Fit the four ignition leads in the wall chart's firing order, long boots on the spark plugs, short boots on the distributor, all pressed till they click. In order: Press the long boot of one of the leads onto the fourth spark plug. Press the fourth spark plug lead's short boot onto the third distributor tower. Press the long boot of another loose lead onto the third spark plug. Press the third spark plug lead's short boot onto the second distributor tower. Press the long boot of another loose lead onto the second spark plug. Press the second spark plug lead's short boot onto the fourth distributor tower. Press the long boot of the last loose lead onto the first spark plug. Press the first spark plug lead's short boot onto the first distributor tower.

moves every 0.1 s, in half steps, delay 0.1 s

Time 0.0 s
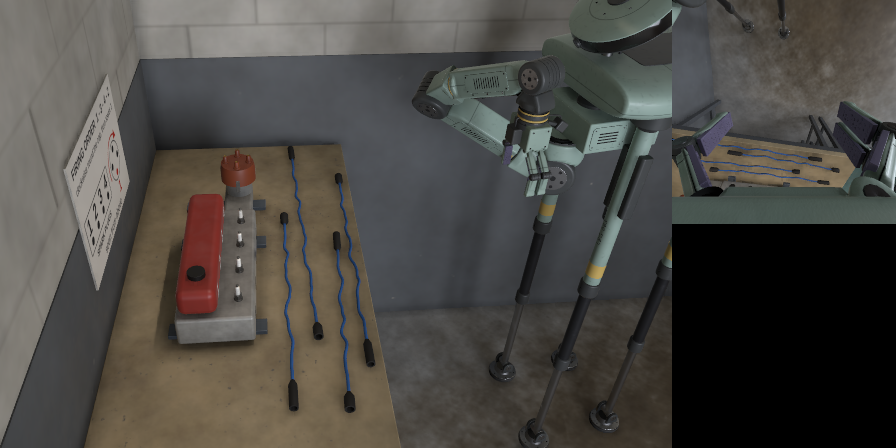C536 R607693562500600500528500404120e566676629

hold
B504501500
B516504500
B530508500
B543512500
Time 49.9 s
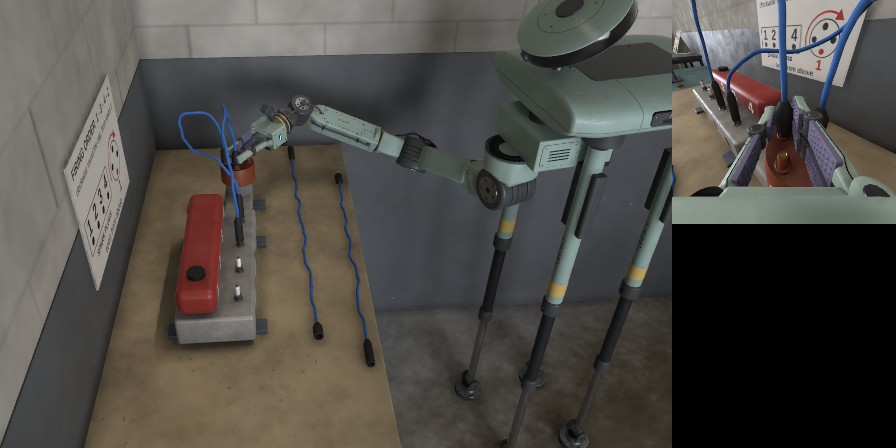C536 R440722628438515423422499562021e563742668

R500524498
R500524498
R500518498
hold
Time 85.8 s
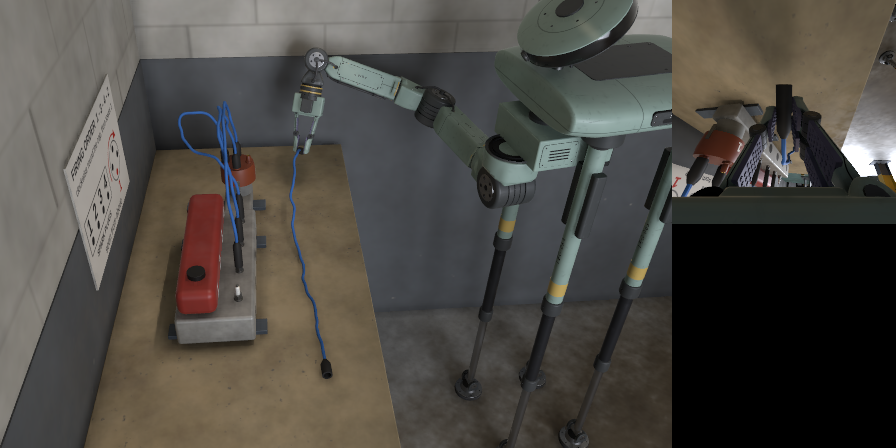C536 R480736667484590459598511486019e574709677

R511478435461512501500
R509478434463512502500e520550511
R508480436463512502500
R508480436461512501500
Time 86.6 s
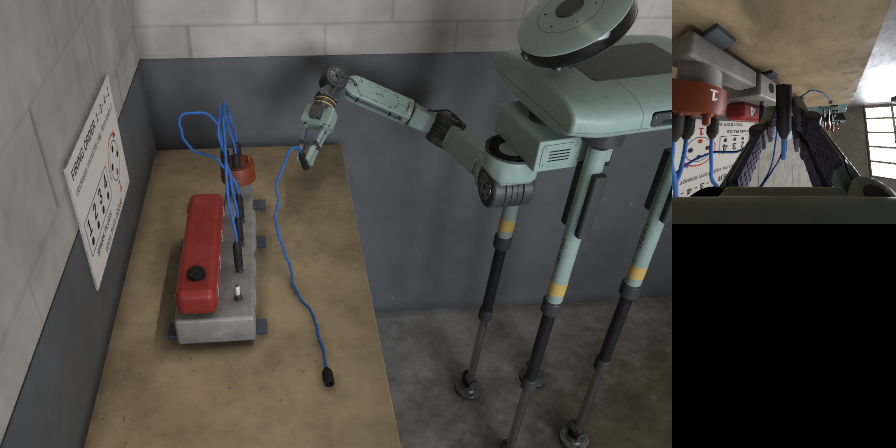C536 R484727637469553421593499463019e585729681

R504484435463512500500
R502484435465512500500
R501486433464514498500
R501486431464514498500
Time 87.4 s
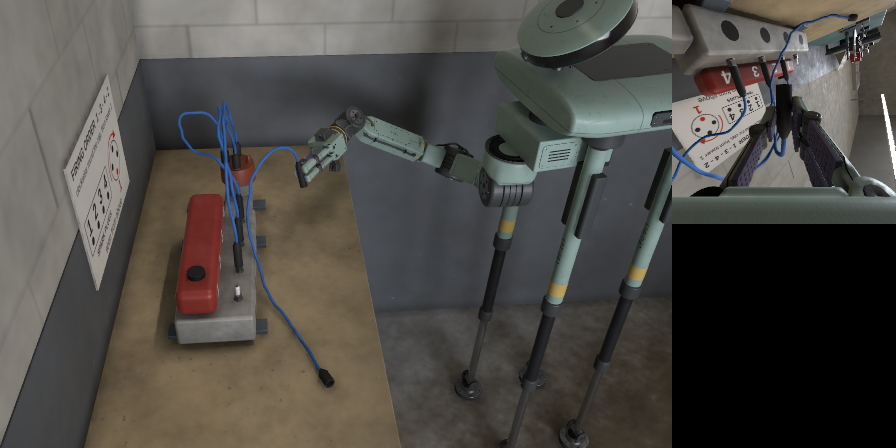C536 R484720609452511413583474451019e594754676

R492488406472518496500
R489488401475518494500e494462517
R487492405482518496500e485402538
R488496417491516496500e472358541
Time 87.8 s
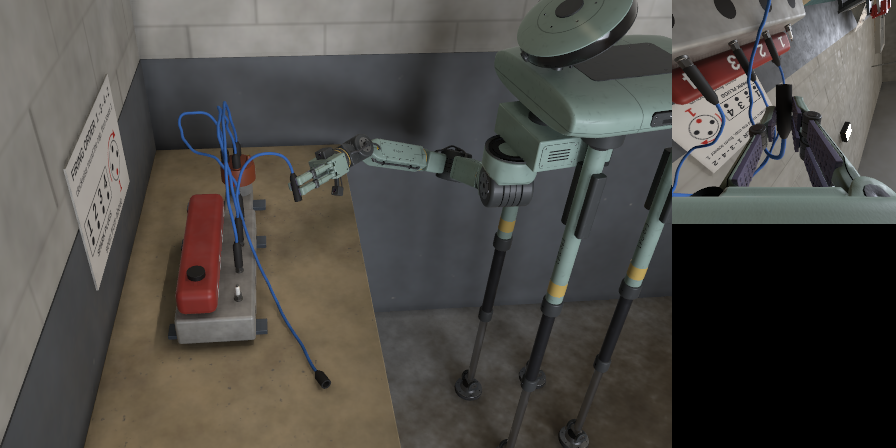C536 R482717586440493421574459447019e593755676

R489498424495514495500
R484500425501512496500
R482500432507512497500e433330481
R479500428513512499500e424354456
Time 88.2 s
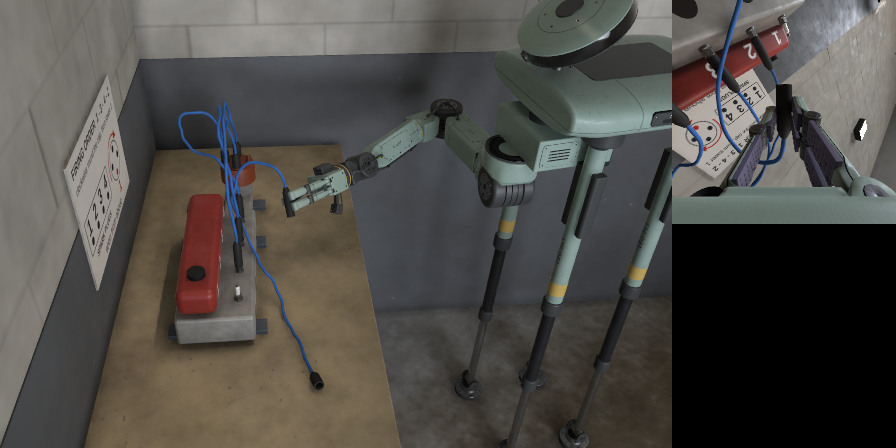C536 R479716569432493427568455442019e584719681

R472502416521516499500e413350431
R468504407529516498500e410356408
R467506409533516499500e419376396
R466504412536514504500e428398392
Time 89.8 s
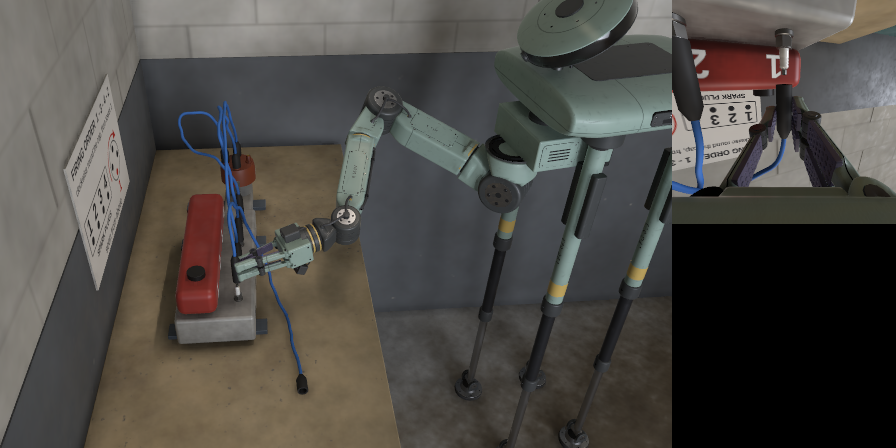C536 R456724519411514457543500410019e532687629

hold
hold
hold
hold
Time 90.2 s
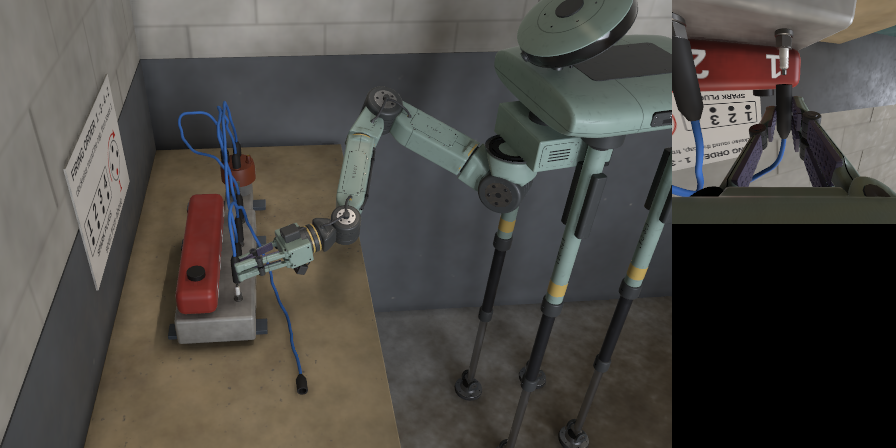C536 R456724519411514457543500410019e532687629

hold
hold
hold
R498502500e497510503
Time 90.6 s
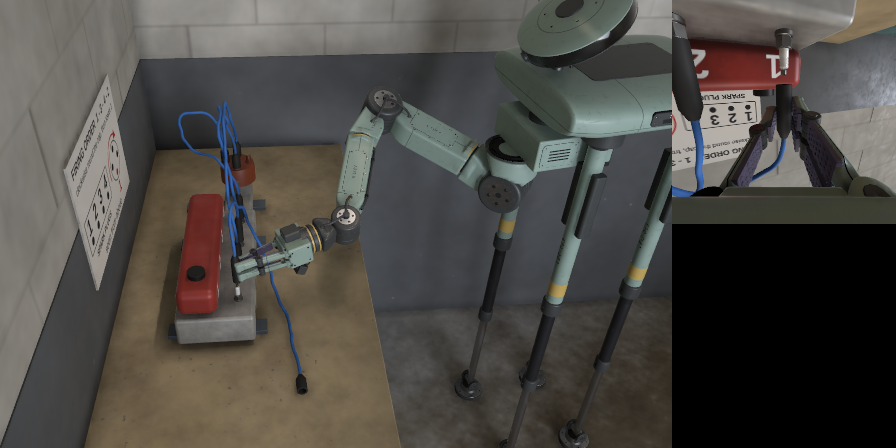C536 R456724519411514457543500410019e532687629

R498506500502498500500e494522507
R498514500e492532508
R498518500e492536508
R498522500500500502500e493530505
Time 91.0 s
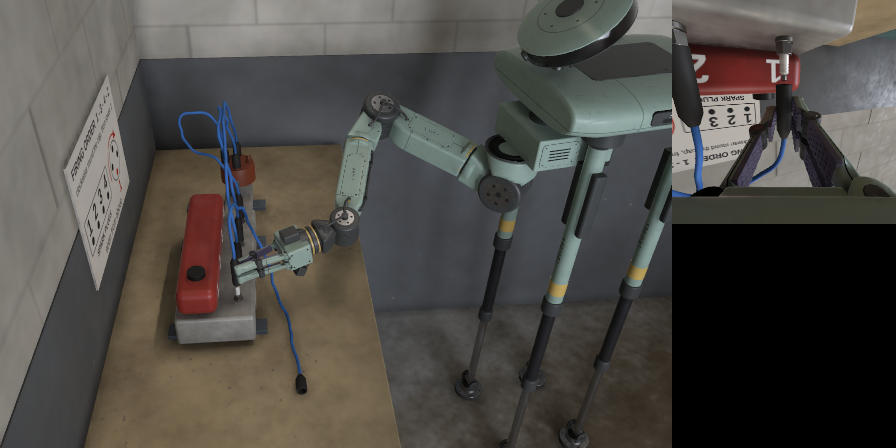C536 R455726519411514456544500410019e531691630

R500524500e494522501
R500526500e494518499
R498528500
R498526500
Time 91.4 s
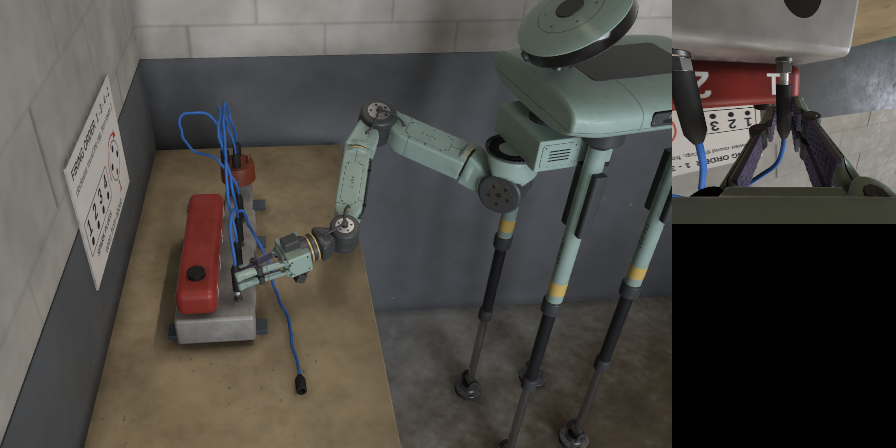C536 R456731519411513456544500410019e530697630

R498524500
R498526500
R498526500
R498520500
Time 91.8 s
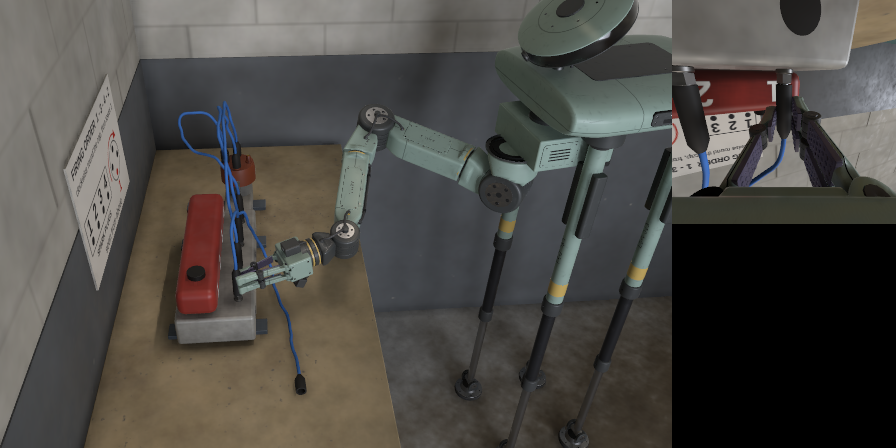C536 R456733519411512456544501410019e529700631

hold
hold
hold
R496506499
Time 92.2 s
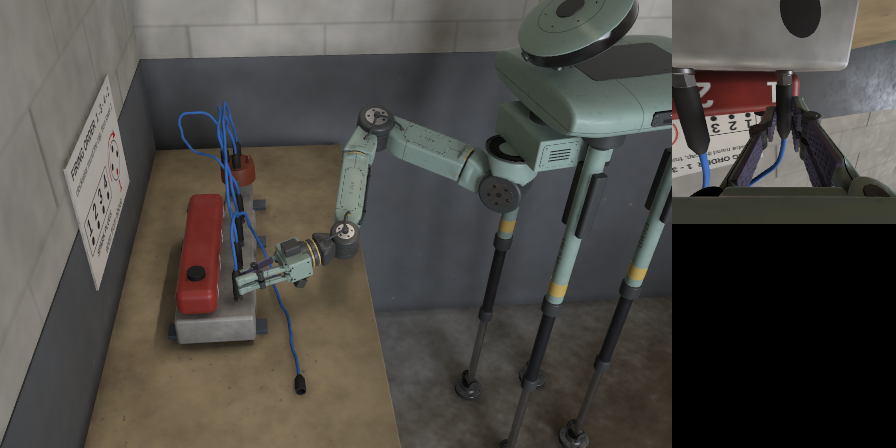C536 R456733519411511456544501410019e529701631

R498496500e503482497
R498494500
hold
hold
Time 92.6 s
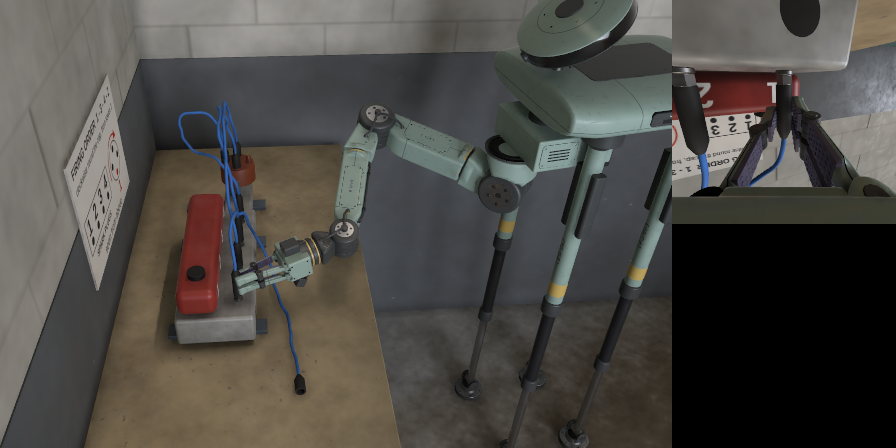C536 R455733519411514456544500410019e529699630

R498498500500500502517
R498502500
hold
hold
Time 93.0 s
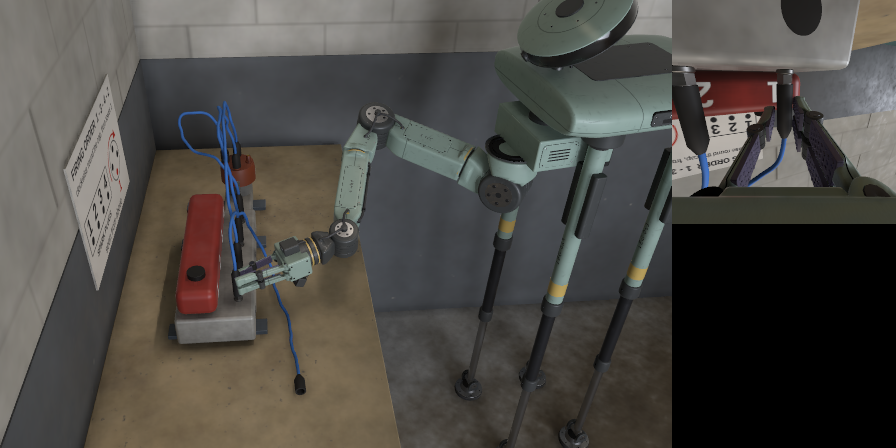C536 R455733519411513456544500410026e529699631

hold
hold
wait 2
R505498503
R513496505
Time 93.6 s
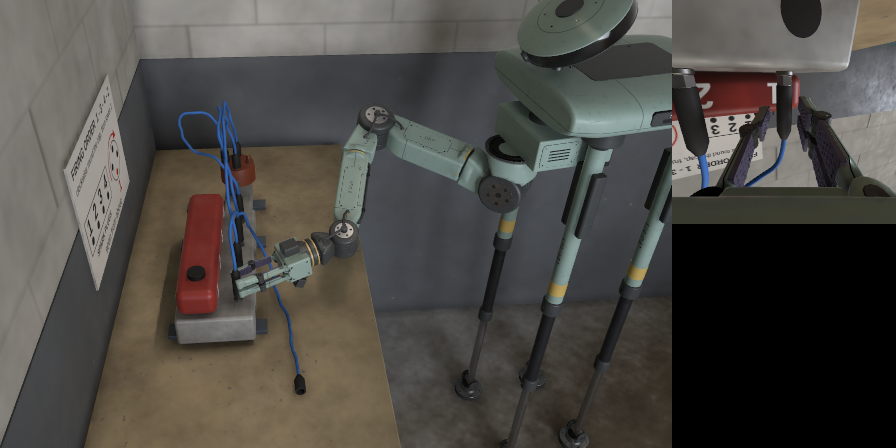C536 R455734519411513456544500410036e529700630

R524494510500500498500
R535494510503498497500e513476515
R546496498510494494500e515458507
R549498482517492489500e509462496
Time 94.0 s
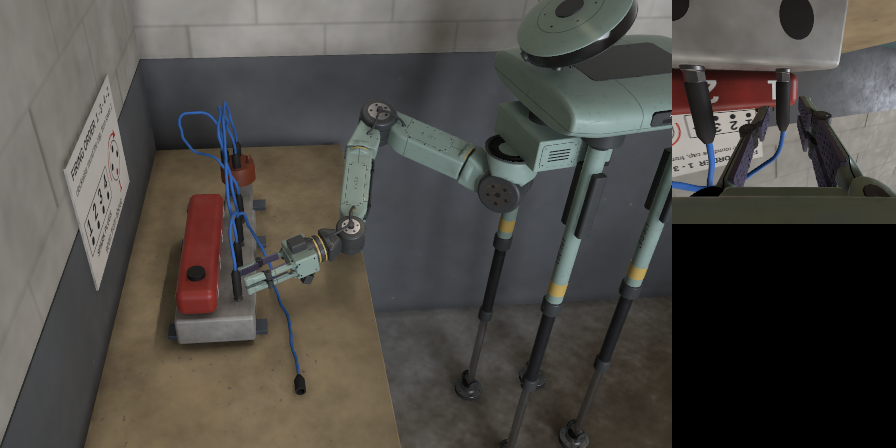C536 R460732521411514456545501411036e531697633

R547504463522490484500e500478484
R542510448525486481500e492490474
R534512440525484479500e488492464
R526510438525486479500e483496457
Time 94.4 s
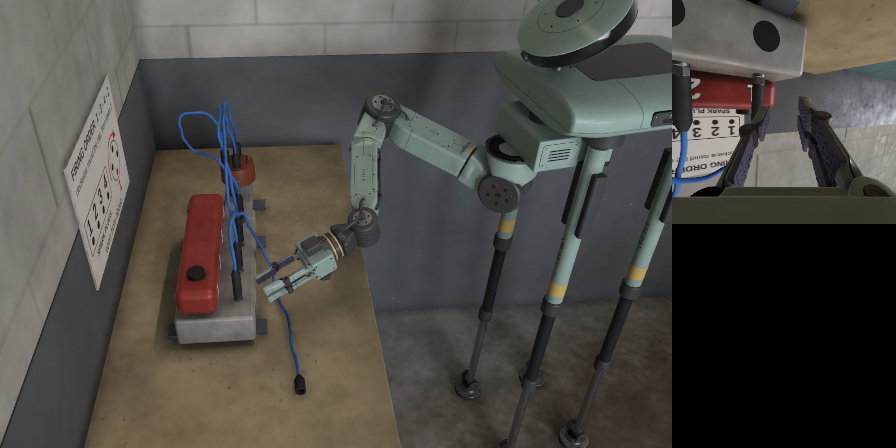C536 R471733514418531452552509415036e531691630

R521510443527486479500e484494453
R519512445528484478500e485494449
R515510450525484479500e485500447
R514510454525486479500e485506447
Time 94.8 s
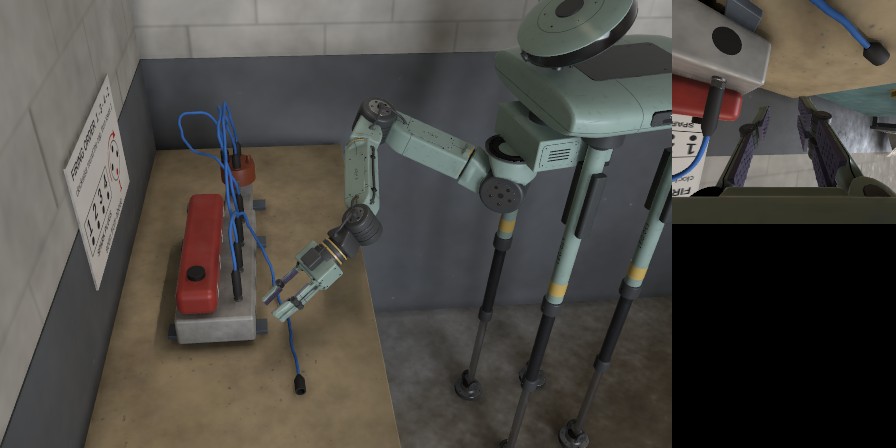C536 R475735502428550452562515423036e528690619

R514510458527484479500e486510446
R513508460527484481500
R512510464527484481500
R514508466525484479500
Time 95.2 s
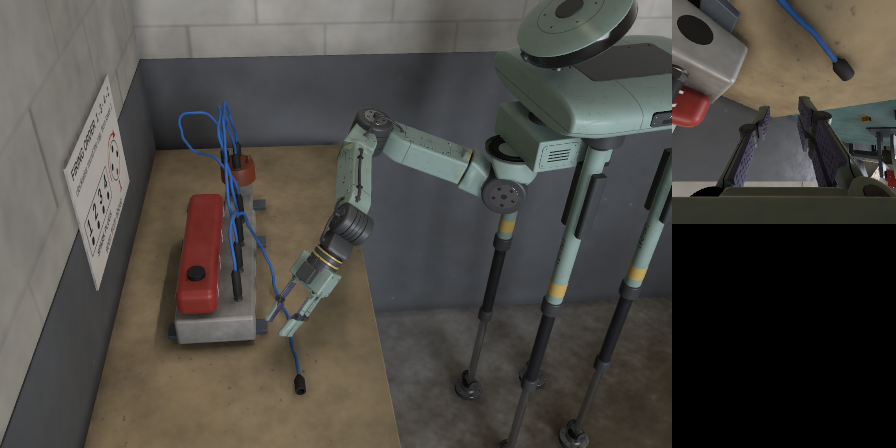C536 R478738491445571457574519436036e525691607

R513508470525484479500
R512508472525484481500
R512508474527484481500
R514508476526484483500
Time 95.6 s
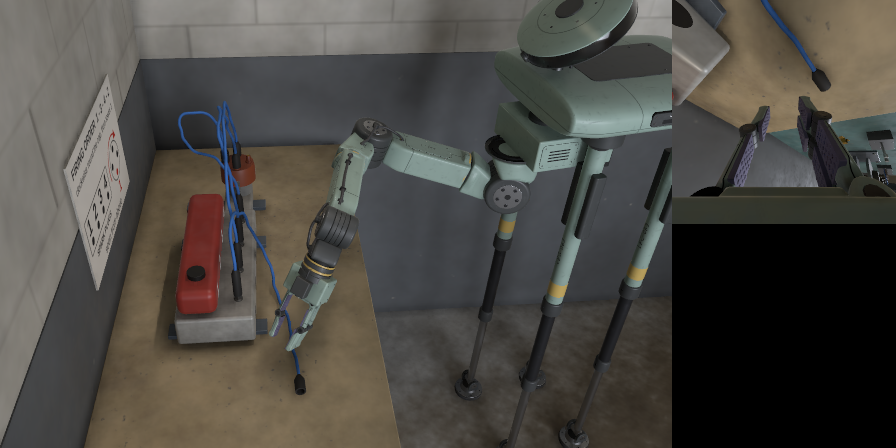C536 R481740484462586467585518450036e524691593

R514508476526484483500
R513508478527484481500
R515510481527484481500e517504416
R516510483527484481500e524504419
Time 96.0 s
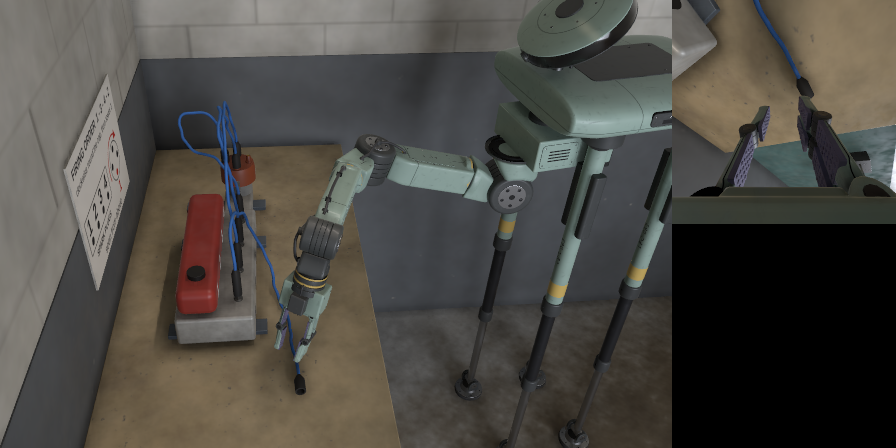C536 R484741479478596482592514465036e525693576

R516510483526484483500
R513516487526486483500
R513520489524486483500
R512520490522488484500
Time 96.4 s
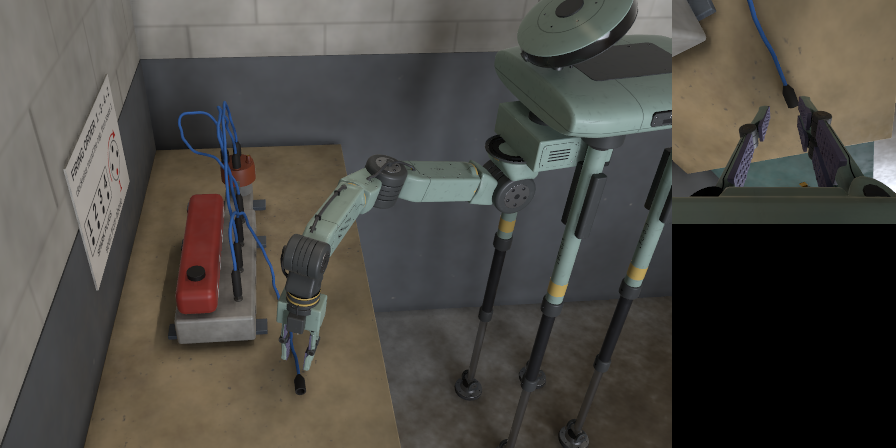C536 R487744476493600500597506478036e531696556

R509516496514492491500
R504512499509496496500
R500506500504498499500
hold
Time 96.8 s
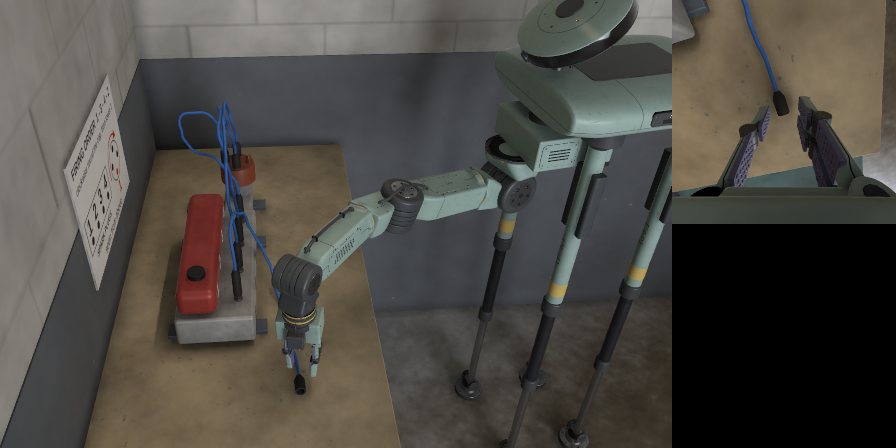C536 R490748475502599511599500485036e539700542

hold
R500500502
hold
hold
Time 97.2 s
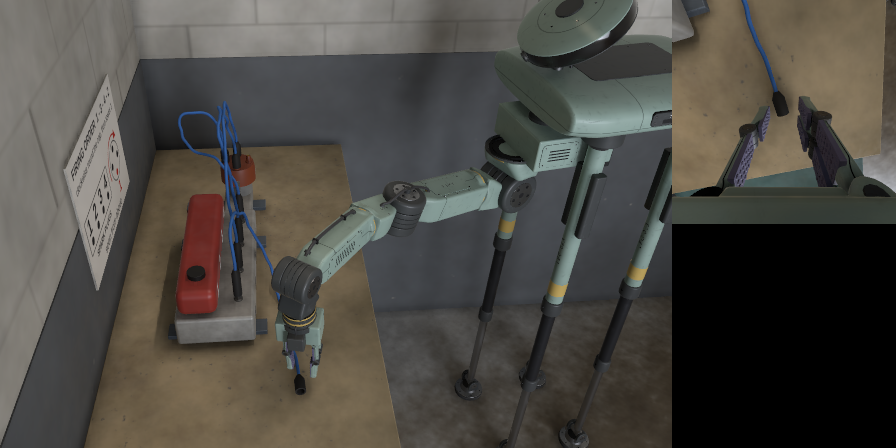C536 R490748475502599512599500486036e539700541

R498504500496496499495
R496508501494490501500
R495516503490484500500e473494547
R495520505484476498500
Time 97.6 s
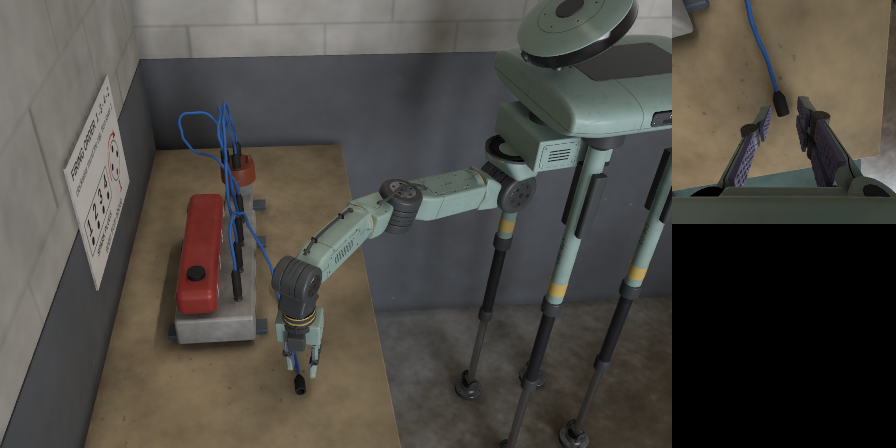C536 R489749475501600510599500489031e537700544

R492524506482474500500
R493526505482474500500
R497532503486478499500
R498536502490486500500
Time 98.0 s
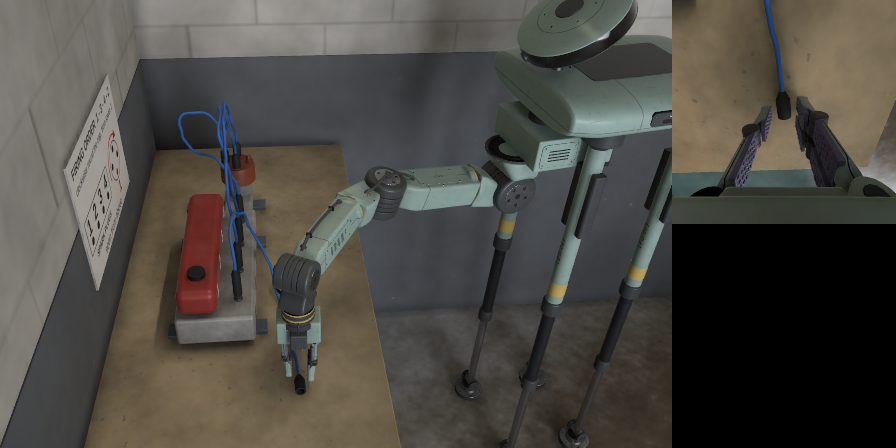C536 R488754476500600498600500508031e530701557

R498534498
R500530498498498500500
R500520500
R500510500
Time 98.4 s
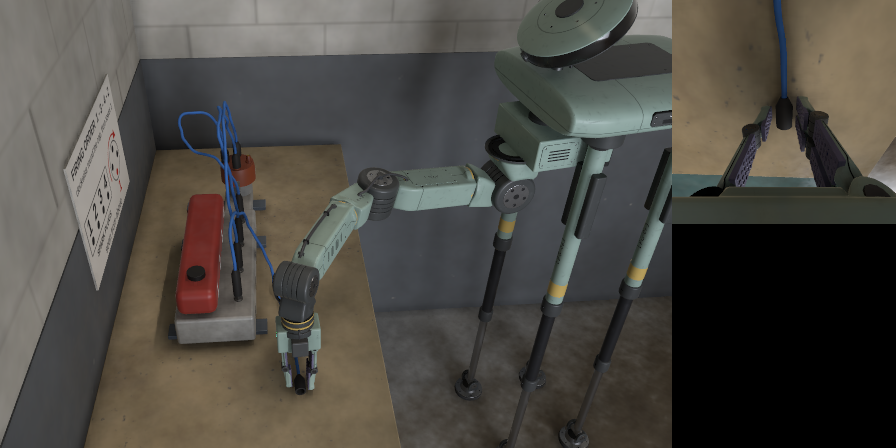C536 R488761476501600493599500515031e527705561

hold
hold
R500500500500500500469
hold
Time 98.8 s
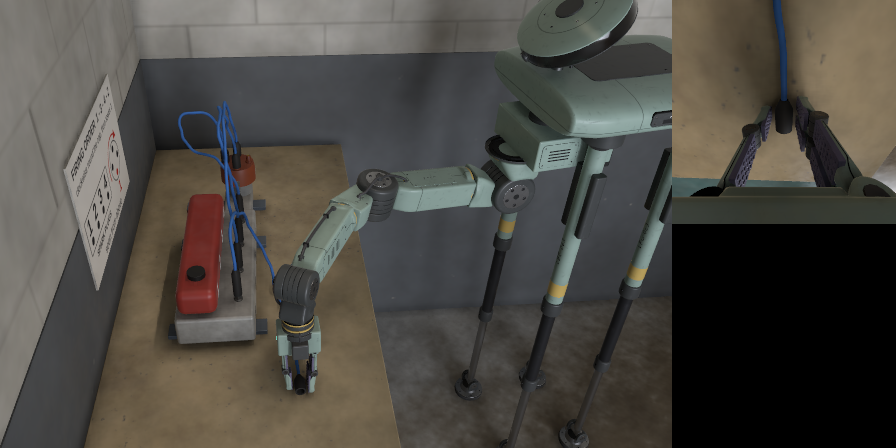C536 R488763476501600493599500515031e527706561

hold
hold
hold
hold
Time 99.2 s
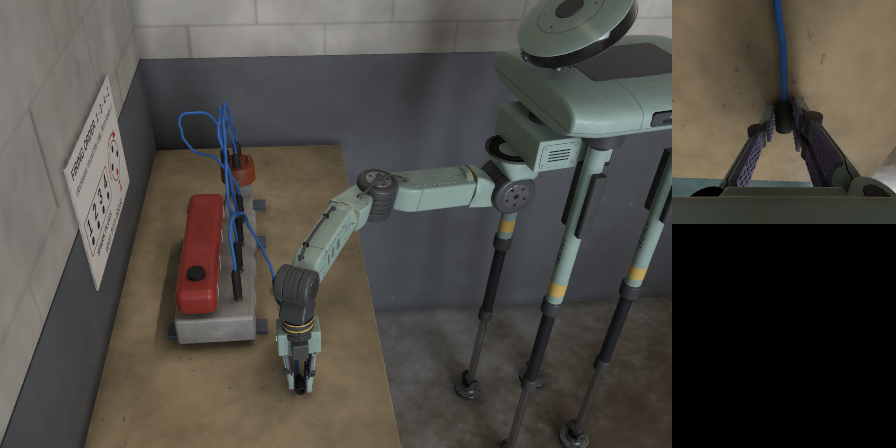C536 R488763476501600493599500515021e527706561

hold
hold
hold
hold
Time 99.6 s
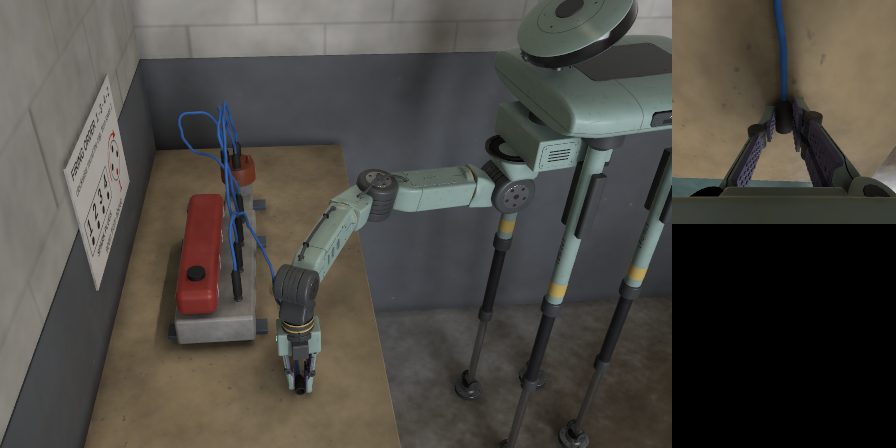C536 R488763476501600493599500515021e527706561

R498496508502498502500
R493488521505494505500e497482512
R488478544508490510500e492470535
R485470568513484517500e489462559
R482466588516480522500e489456577
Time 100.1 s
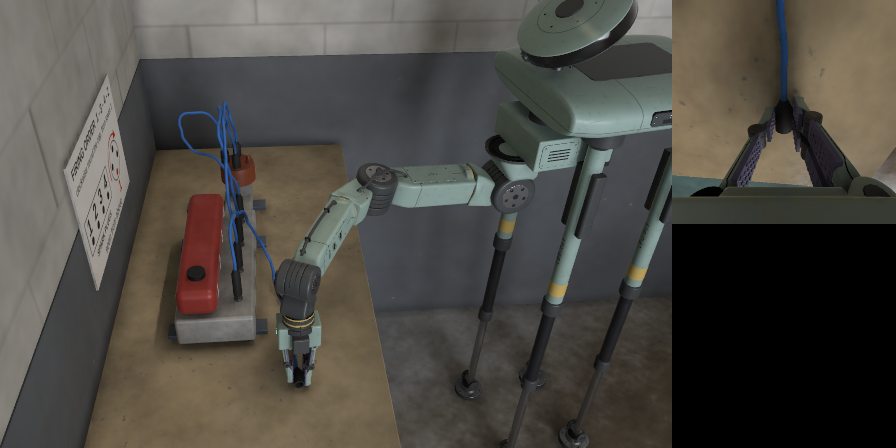C536 R487760480497600496598504519021e526702565

R484464599516480522500e493450587
R485464605516482522500e498450590
R486468606518482522500
R489468604518480522500e502478591
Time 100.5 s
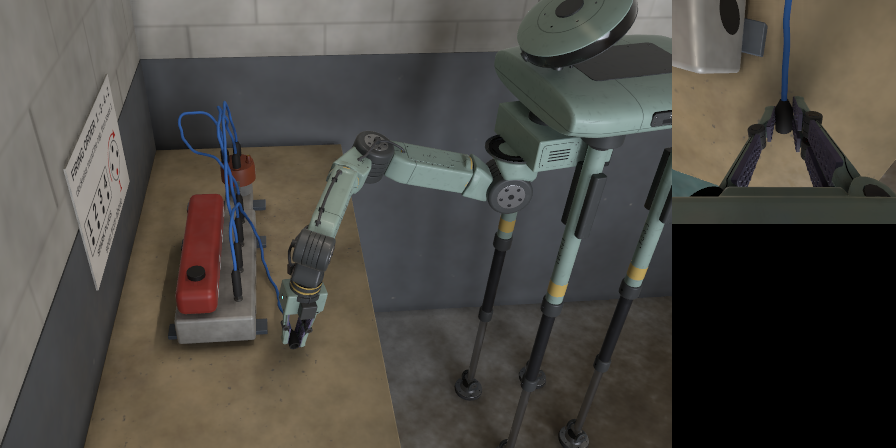C536 R483753501479598505592518534021e524692584

R491468603516480522500e501496595
R493468603515482524500e507498596
R495466605517482524500e518488594
R495466605517482524500e521496597
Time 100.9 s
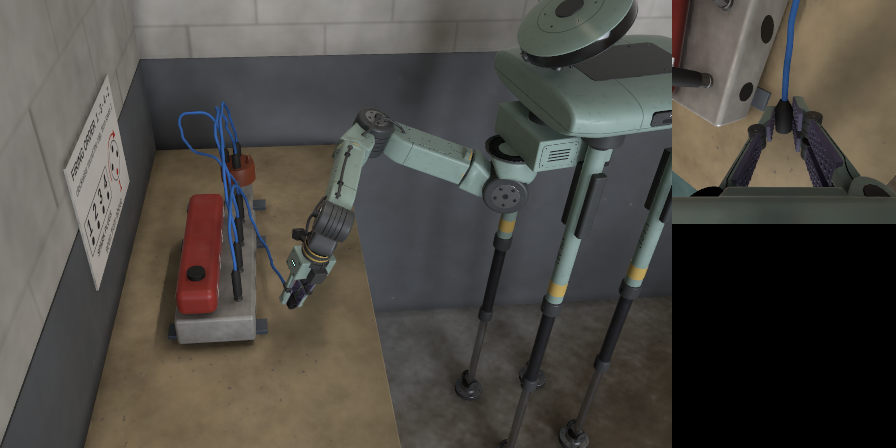C536 R481747521463592510583528548021e525689606

R495466605517482524500e527494596
R493468603518482522500e537486592
R493466603519482523500e538504595
R494466601519482525500e546508596
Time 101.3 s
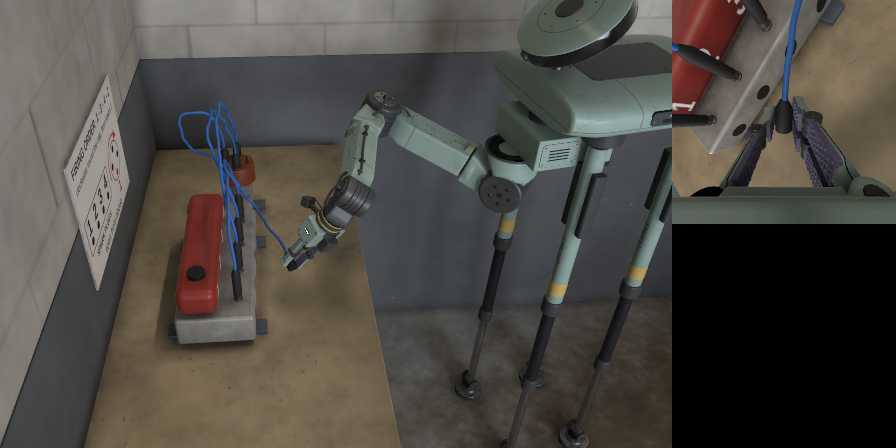C536 R480739547442580515567536565021e532686627

R491468603519482525500e559500595
R489466602519482523500e559518593
R487466604519482523500e569522595
R483468603519480523500
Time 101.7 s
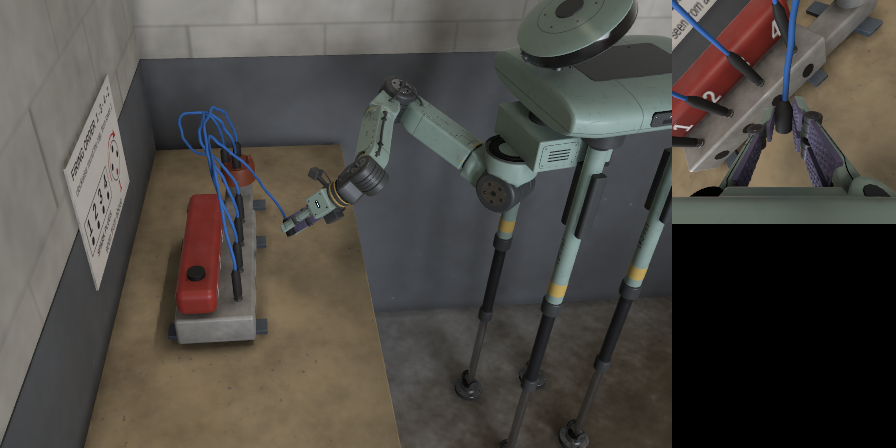C536 R479731570427566516550536579021e544689649

R480468598519480523500
R475466603521480523500
R472470598521480523500
R465472599522480521500e596518556
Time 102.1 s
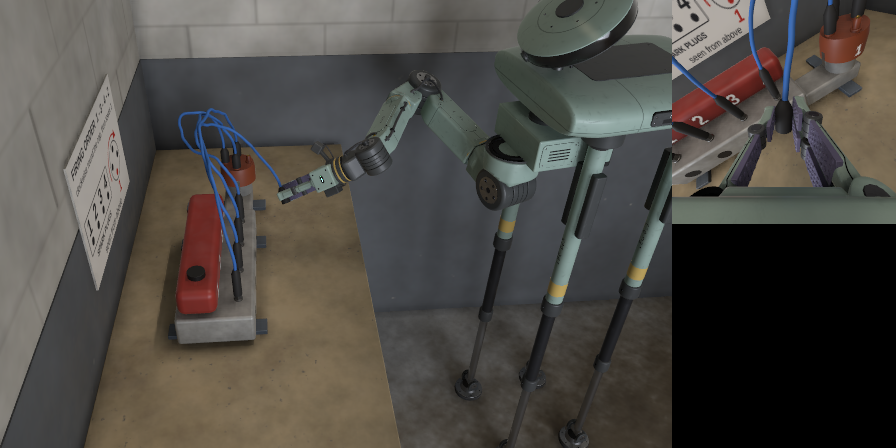C536 R474724593415550512531530590021e564692667

R460472598520480521500e592520547
R455476592520480521500e578528538
R448480595519478523500e567534529
R443484588519478523500
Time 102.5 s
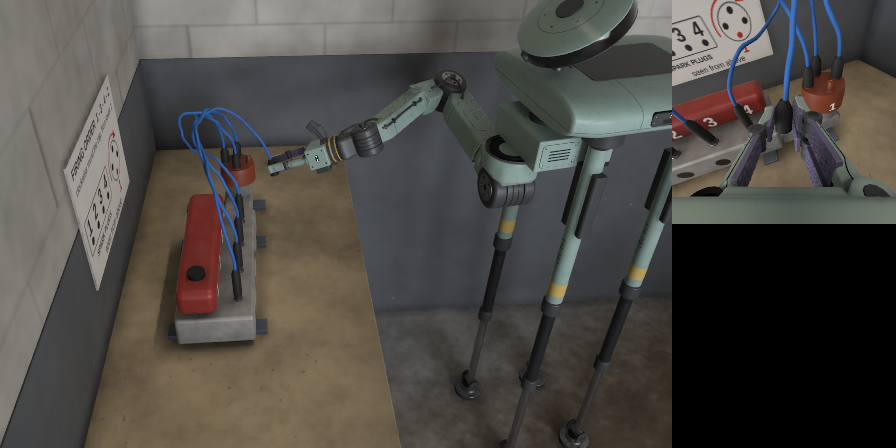C536 R465718614406535506513518597021e583697678

R441488581519480523500
R444498567516480520500
R451506553513484517500
R466510531510490512500
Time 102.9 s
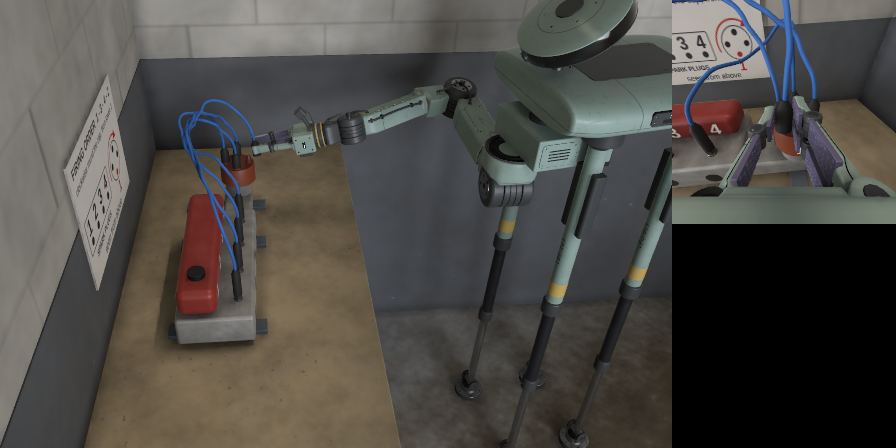C536 R453715631402519494495505600021e591704682

R481510512505494505500
R493506503
hold
hold
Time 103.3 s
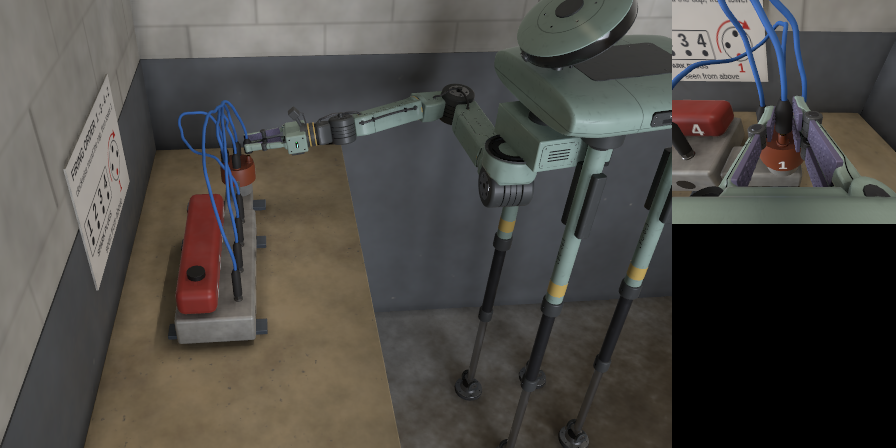C536 R448717636402514490489500599021e590708682

hold
hold
hold
hold
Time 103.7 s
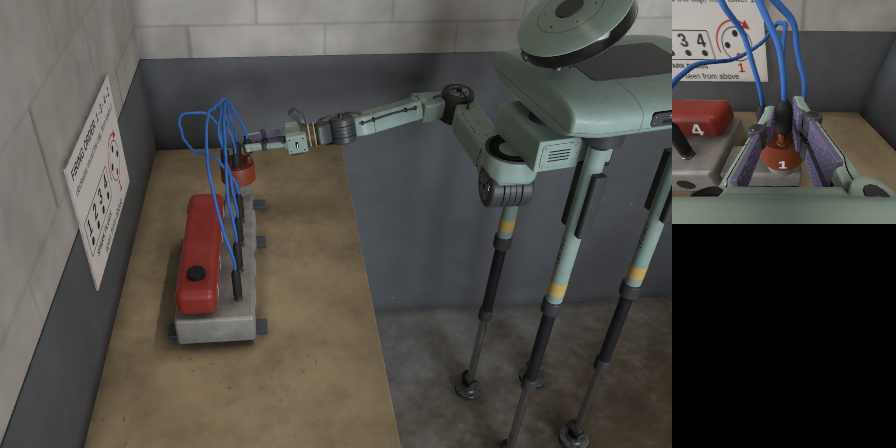C536 R448717636402514490490500599021e590708682

hold
hold
hold
hold
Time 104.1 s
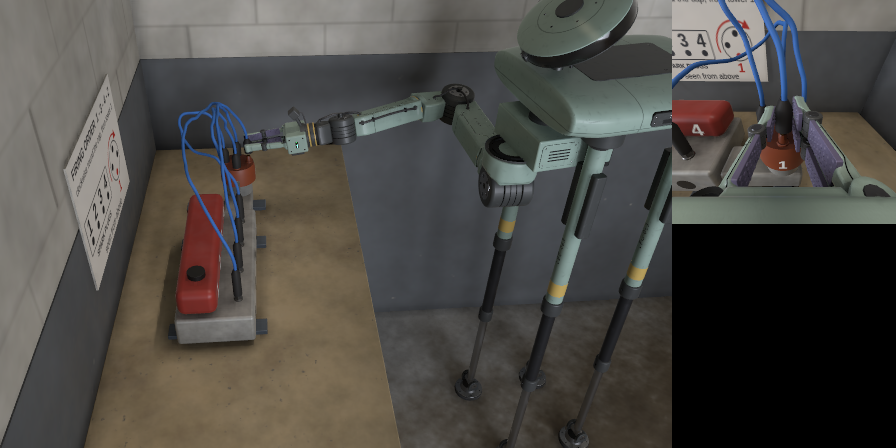C536 R448717636402514490490500599021e590708682

hold
R498502500500500502500
R498506500499500504500
R498514498499500506500
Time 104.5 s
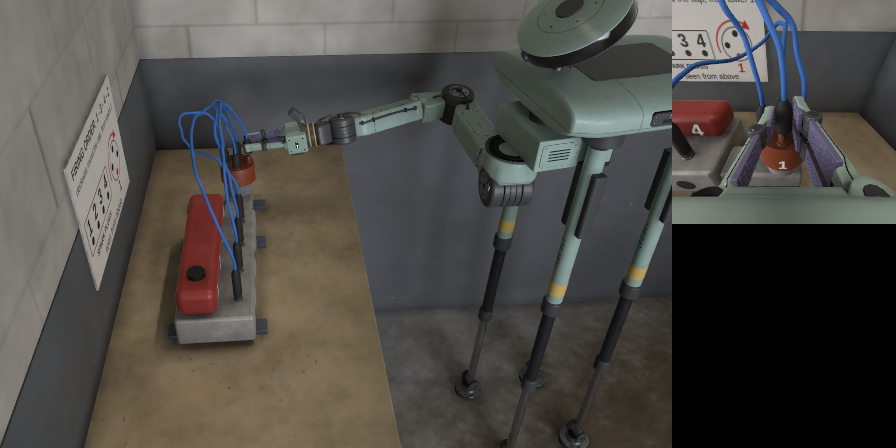C536 R448717636402514490490500599021e590709682

R498518498
R498522498500500502500
R500524500
R500526500
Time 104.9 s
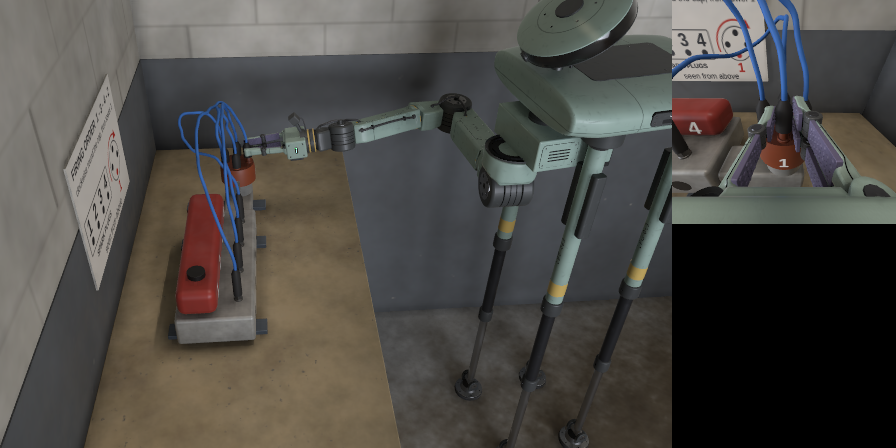C536 R448720635401511490490500599021e589716682

R498526500
R498526500
R496526499
hold
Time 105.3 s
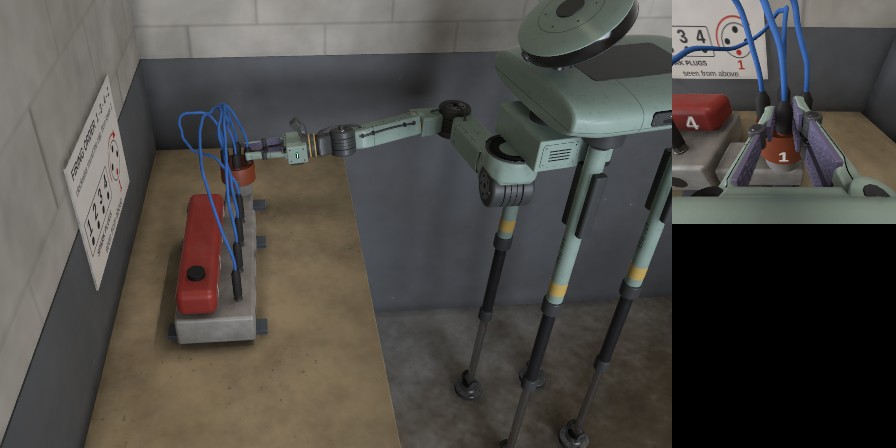C536 R448724636401510490490500599021e590721683

R496520499499500496500
hold
hold
R496508499
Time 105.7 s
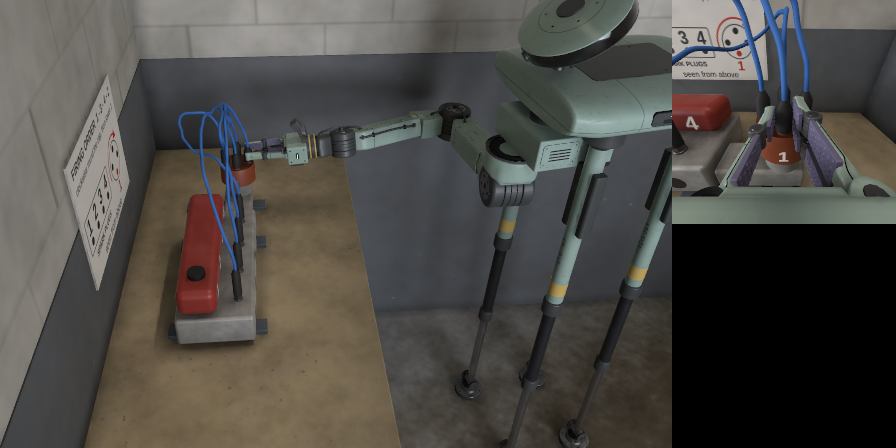C536 R448724636401508490490500599021e590723682

R496498499
R496494499
hold
hold
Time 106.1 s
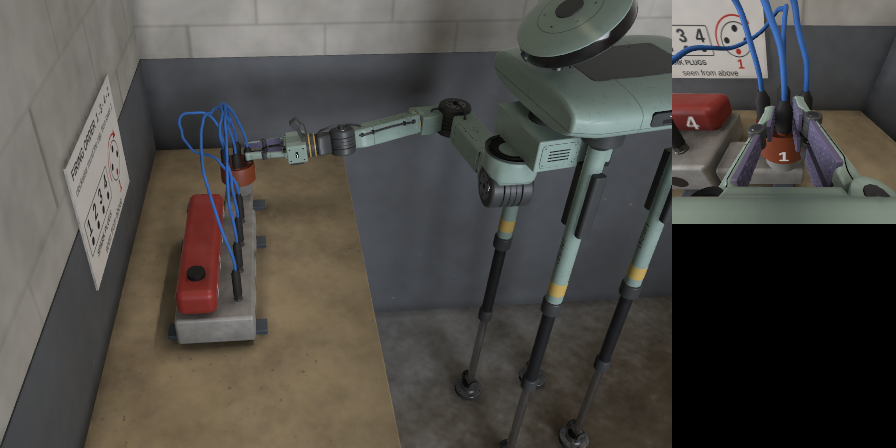C536 R448723636401511490490500599021e590719683

R498500500500500502515
R498502500500500502509
hold
hold
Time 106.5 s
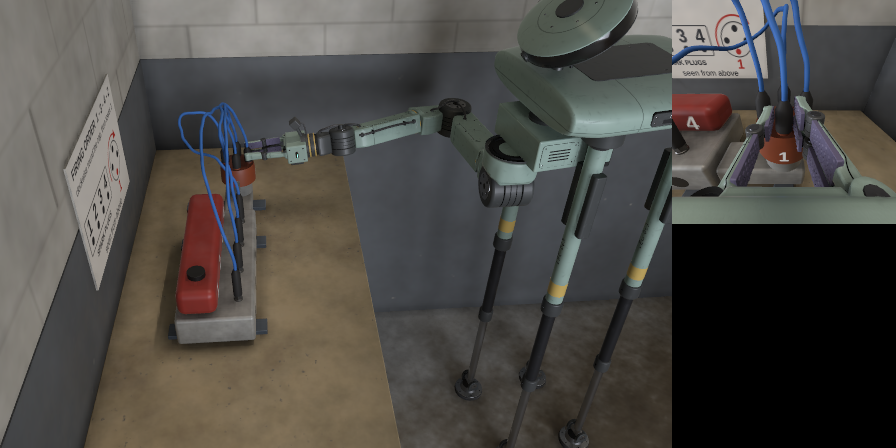C536 R448723635401511490490500599028e589719683

R500502500
hold
hold
hold
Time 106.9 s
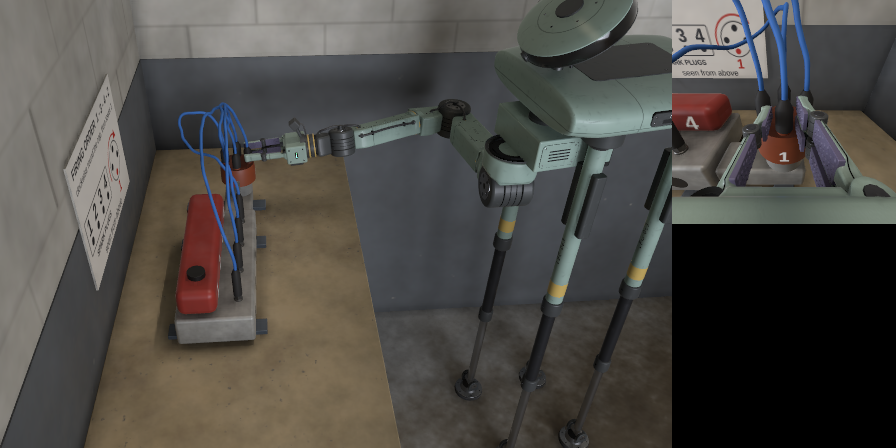C536 R448724635401511490490500599030e589720682

R506496501
R512492501
R522484503
R534478504
R552476506
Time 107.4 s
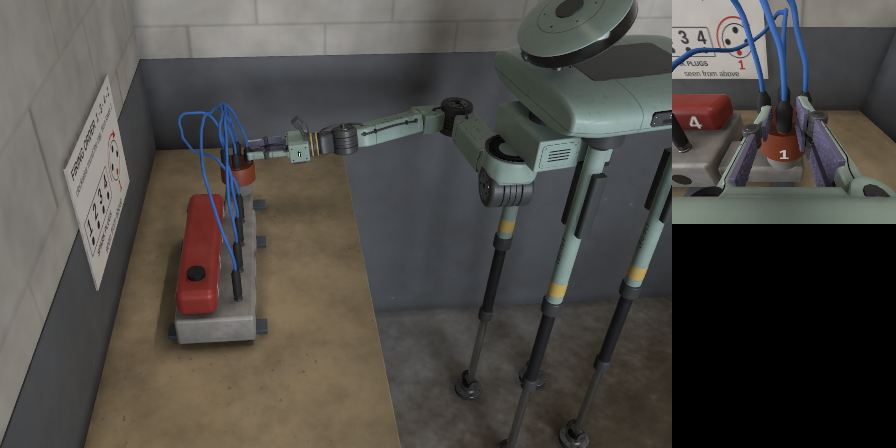C536 R451722636401511490490500599030e592718683

R566480507500500500530e566482509
R576486509e578490507
R580494508e580494502
R564498506e569498501
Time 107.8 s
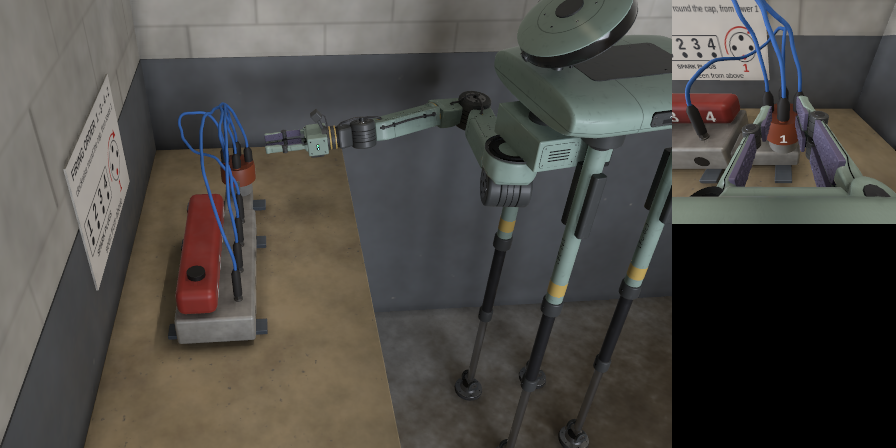C536 R464718637401511490490500600033e605714685

R540500505e545500500
R516500502
R504502501
hold
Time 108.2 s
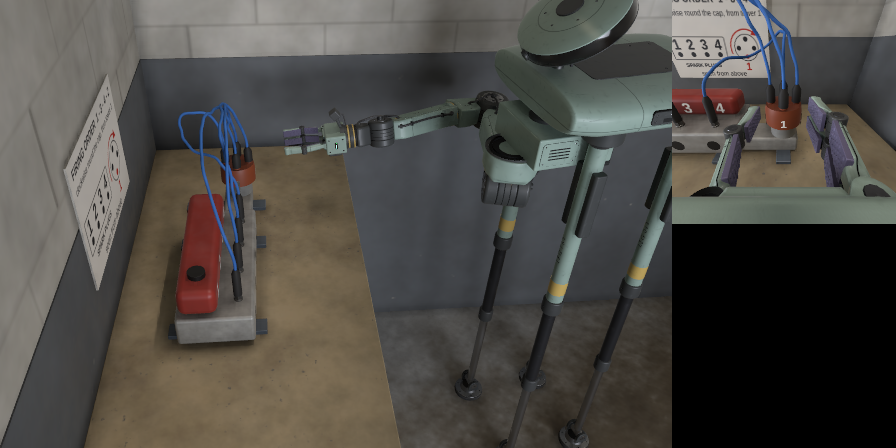C536 R474718638401511490490500600060e616714685

hold
hold
hold
hold
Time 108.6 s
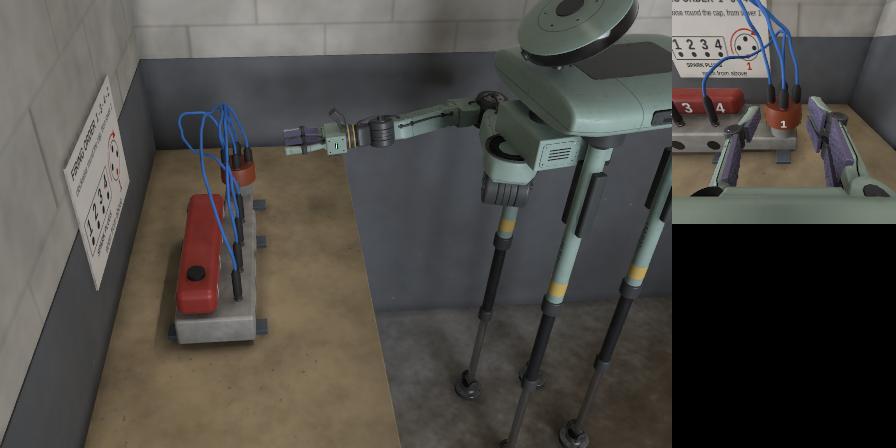C536 R474718638401511490490500599060e616714685

hold
hold
hold
